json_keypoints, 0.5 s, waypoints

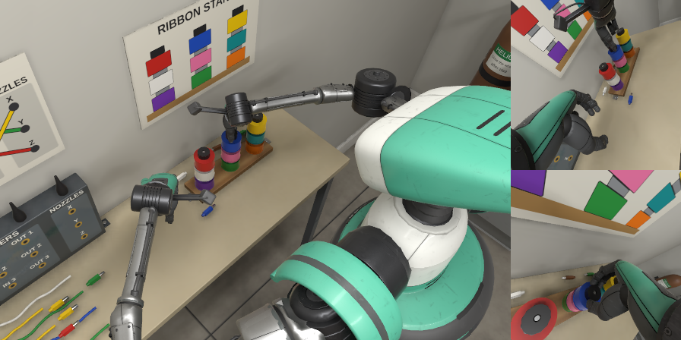R 542 -93 162, 1 1 -100, 68 -73 0, 26, tips 14 27 124, 24 67 125, 6 68 125, -10 43 56, -22 42 51. L 452 185 188, 1 0 -100, -76 65 -1, 47, tips 15 -16 124, 24 -77 125, 6 -78 126, -10 -41 66, -21 -39 59. Base. Camera -38 485 1081, 39 -46 -80, -71 -70 7
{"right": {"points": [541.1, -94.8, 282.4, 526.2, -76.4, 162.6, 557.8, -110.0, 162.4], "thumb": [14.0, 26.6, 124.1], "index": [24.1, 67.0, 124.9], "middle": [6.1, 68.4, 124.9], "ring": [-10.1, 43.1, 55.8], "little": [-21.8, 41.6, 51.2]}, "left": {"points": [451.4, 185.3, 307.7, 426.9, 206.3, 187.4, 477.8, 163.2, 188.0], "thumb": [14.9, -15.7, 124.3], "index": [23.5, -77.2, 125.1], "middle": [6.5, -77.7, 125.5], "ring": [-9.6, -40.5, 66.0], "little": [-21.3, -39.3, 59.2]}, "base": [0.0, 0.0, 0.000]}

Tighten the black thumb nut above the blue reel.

{"right": {"points": [540.9, -94.9, 282.6, 521.4, -73.0, 162.6, 561.0, -116.5, 162.6], "thumb": [13.6, 20.0, 124.2], "index": [24.2, 74.0, 125.1], "middle": [6.7, 74.9, 124.9], "ring": [-10.4, 42.5, 55.9], "little": [-21.6, 40.6, 53.2]}, "left": {"points": [450.7, 184.4, 308.2, 426.4, 205.4, 187.9, 477.2, 162.4, 188.5], "thumb": [15.6, -15.7, 124.5], "index": [23.5, -77.1, 125.1], "middle": [6.5, -77.1, 125.2], "ring": [-9.7, -40.6, 66.2], "little": [-21.0, -39.0, 58.9]}, "base": [0.1, 0.1, 0.000]}
